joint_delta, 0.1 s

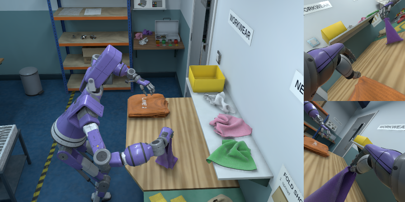R joints 70 67 -35 89 139 -57 -71, 541 -249 1053, 30 56 -77, 31 71 63, 0, tips 16 39 125, 22 54 127, 4 52 126, -12 47 121. L joints 89 101 -79 119 154 -19 -74, 452 315 1002, 40 -31 -87, -68 53 -50, 41, tips 16 -19 125, 21 -74 126, 4 -75 125, -13 -75 121. Torso joints 419. Base. Camera 378 -1474 2141, 5 83 -56, 100 -5 1

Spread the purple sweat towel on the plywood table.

R473512475598437588539500t505543475i496472486m500485491r500500500 L507503492495511492488501t500500500i500500500m500500500r500500500 B500500500
